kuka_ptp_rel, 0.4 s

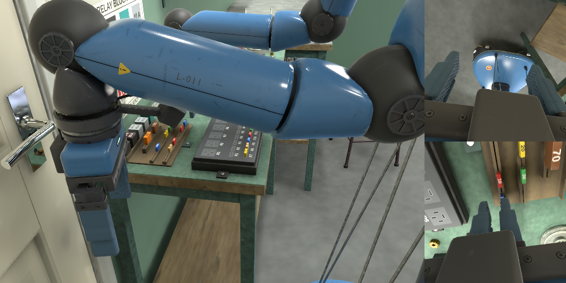R joints 19 10 83 0 -93 -94, 473 -351 874, 0 0 -100, 97 -26 0, 16. L joints -5 21 87 0 -109 5, 558 171 988, 0 0 -100, 0 -100 0, 94. Torso joints 805. Base. Camera 438 538 1303, -2 -86 -51, -100 5 -4

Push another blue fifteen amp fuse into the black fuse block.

R: PTP_REL {A1 0.23, A2 2.06, A3 -7.10, A4 0.00, A5 5.05, A6 -0.22}
